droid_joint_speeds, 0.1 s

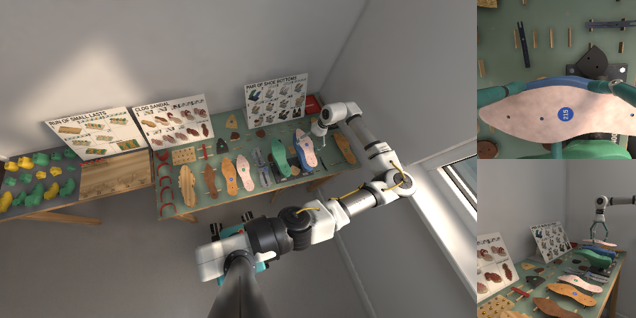R joints 56 91 -57 89 -88 84 32, 426 -560 954, 5 3 -100, -83 56 -2, 94, tips 0 -53 200, 46 27 200, -46 27 200. Torso joints 376. Base. Camera 53 -30 1878, 39 -11 -91, -29 -96 -1

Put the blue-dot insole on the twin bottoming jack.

[-0.01, -0.02, 0.00, 0.01, -0.01, -0.02, 0.03, 0.48, 0.000, 0.000, 0.000, 0.000, 0.000, 0.000, 0.000, 0.000, 0.000, 0.000, 0.000, 0.000, 0.00]
